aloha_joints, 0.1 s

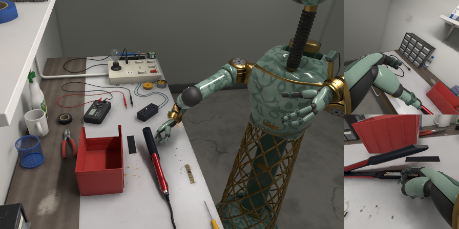R joints 81 17 -41 116 -32 99 101, 309 -342 14, 52 57 -63, 60 -77 -21, 0, tips 28 65 79, 30 96 100, 4 34 53. L joints 149 58 74 124 95 49 -56, 380 63 415, 23 -88 -43, -94 -32 15, 81, tips 13 10 103, 18 -89 104, 3 -89 105. Torso joints 660. Camera 1100 151 839, -70 -42 -58, -55 84 5
[2.598, 1.012, 1.290, 2.157, 1.666, 0.852, -0.970, 1.00, 0.013, 0.010, 0.103, 0.018, -0.089, 0.104, 0.003, -0.089, 0.105, 1.422, 0.299, -0.715, 2.019, -0.556, 1.729, 1.762, 0.00, 0.028, 0.065, 0.079, 0.030, 0.096, 0.100, 0.004, 0.034, 0.053, 0.660]

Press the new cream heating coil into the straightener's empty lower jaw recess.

[2.593, 1.003, 1.288, 2.148, 1.666, 0.850, -0.972, 1.00, 0.013, 0.010, 0.103, 0.018, -0.089, 0.104, 0.003, -0.089, 0.105, 1.407, 0.298, -0.700, 1.992, -0.560, 1.699, 1.773, 0.00, 0.028, 0.065, 0.080, 0.023, 0.093, 0.102, 0.004, 0.034, 0.053, 0.660]
